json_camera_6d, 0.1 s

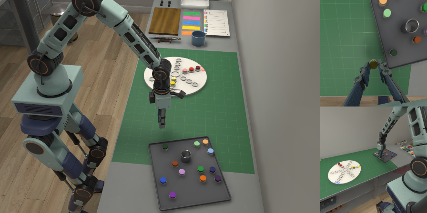R 6 66 1305, 0 72 69, 15 68 -71, 24. Base. Camera 1867, 0 -72 -69
{"arm": {"position": [0.006, 0.066, 1.305], "rotation": [0.989, -0.102, 0.110, 0.150, 0.683, -0.715], "gripper": 0.024}, "base": [0.000, 0.000, 0.000]}

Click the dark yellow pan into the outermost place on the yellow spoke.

{"arm": {"position": [0.015, 0.030, 1.344], "rotation": [0.967, -0.175, 0.184, 0.254, 0.675, -0.693], "gripper": 0.015}, "base": [0.000, 0.000, 0.000]}
